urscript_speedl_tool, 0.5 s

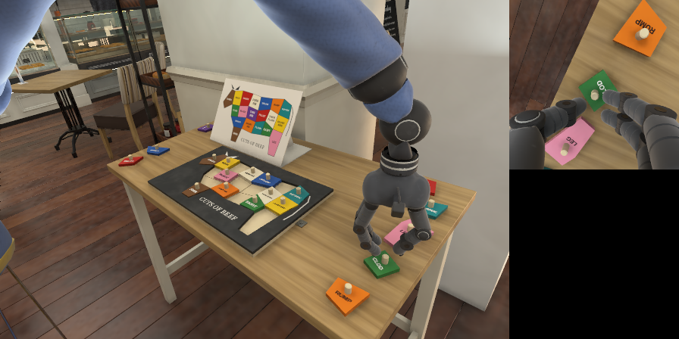R 223 474 481, 0 100 0, -93 1 37, 21, tips 0 -22 176, 15 21 178, -15 21 178. Base. Camera 529, -5 49 87, 100 10 0

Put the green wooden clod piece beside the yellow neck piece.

speedl(in_tool([-0.001, 0.001, 0.036, 0.00, 0.00, -0.02]), a=5)
rq_move(250)
set_thumb([0.000, 0.011, 0.000])
set_index([0.000, -0.011, 0.000])
set_middle([0.000, -0.011, 0.000])
set_base([0.000, 0.000, 0.000])
